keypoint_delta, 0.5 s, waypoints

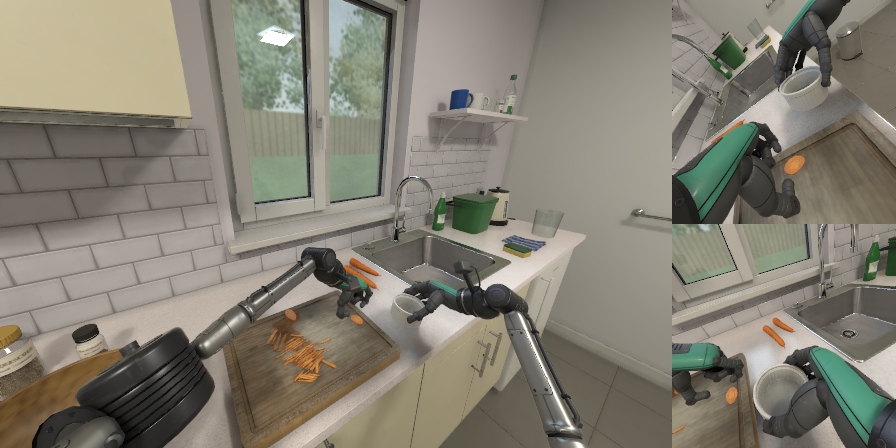R 196 407 507, -76 64 11, 14 0 99, 78, tips 15 2 124, 21 95 125, 4 95 125, -13 90 121, -28 91 108. L 52 438 521, 0 100 0, -78 0 -63, 26, tips 16 -18 107, 16 -75 107, 6 -43 74, -10 -40 66, -21 -39 60. Camera 493, 0 32 95, 100 0 0

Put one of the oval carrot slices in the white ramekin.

R491500486505498506492499477t502541494i499475500m500487499r501495500 L500502500500500500500500500t500500500i500500500m500500500r500500500l500500501
